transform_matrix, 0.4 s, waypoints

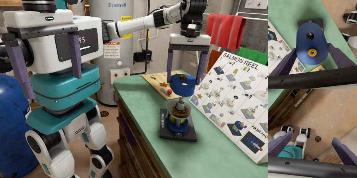R 297 -226 290, 0 0 -100, 0 -100 0, 128. L 518 147 212, 0 0 -100, -91 -41 0, 95. Base. Camera 670 -462 476, -46 76 -45, 85 52 1
right matrix: 1.000 -0.001 0.001 0.297 -0.001 -1.000 0.001 -0.226 0.001 -0.001 -1.000 0.290; gripper: 0.128
left matrix: 0.407 -0.913 0.003 0.518 -0.913 -0.407 0.000 0.147 0.002 -0.003 -1.000 0.212; gripper: 0.095
base: 0.000 0.000 0.000

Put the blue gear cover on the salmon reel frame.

left matrix: 0.408 -0.913 0.003 0.517 -0.913 -0.408 -0.001 0.147 0.002 -0.003 -1.000 0.179; gripper: 0.082
